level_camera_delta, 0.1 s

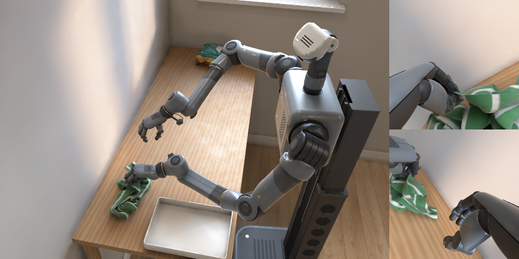R -188 1076 1156, -13 99 2, -96 -12 -25, 33, tips 17 22 124, 26 72 124, 6 72 124, -15 72 121. L -254 1137 953, -57 82 -6, 82 57 6, 0, tips 16 -45 121, 24 -55 124, 6 -55 123, -13 -51 121. Base. Camera 1208, 1 66 75, 100 -1 0

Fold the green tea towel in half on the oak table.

R500500500500500500501t500501500i500500500m500500500r500500500 L501485499500500500500t506473485i498517492m500507496r500500500 B500500500
